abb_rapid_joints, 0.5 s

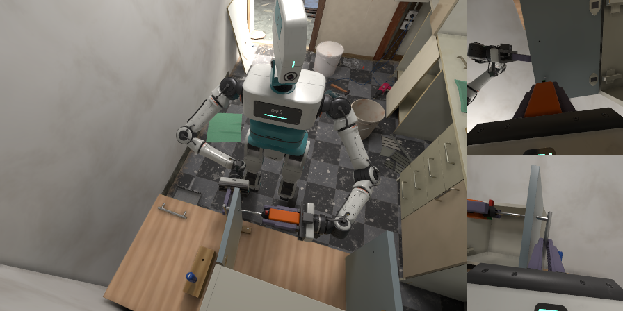R joints 55 36 -96 112 -56 -77 -72, 567 -86 258, 95 15 26, 16 -99 -2, 11. L joints 47 38 -37 81 -44 60 106, 557 69 326, 13 -99 1, 99 13 0, 42. Torso joints 397. Base. Camera 877 104 1187, -51 -23 -83, -32 94 -6
T_ROB_R: MoveAbsJ [54.6,36.3,-95.7,112.2,-56.2,-77.2,-72.2], vmax, fine, tool0;
T_ROB_R: g_MoveTo 11.5;
T_ROB_L: MoveAbsJ [47.2,38.2,-37.3,81.1,-44.1,60.5,105.8], vmax, fine, tool0;
T_ROB_L: g_MoveTo 41.9;
Set_torso [397.0];
Set_base [0.0,0.0,0.0];

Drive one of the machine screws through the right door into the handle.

T_ROB_R: MoveAbsJ [55.3,36.0,-96.7,112.7,-56.8,-73.8,-72.1], vmax, fine, tool0;
T_ROB_R: g_MoveTo 0.1;
T_ROB_L: MoveAbsJ [48.5,36.5,-39.0,81.2,-45.1,60.5,106.7], vmax, fine, tool0;
T_ROB_L: g_MoveTo 31.9;
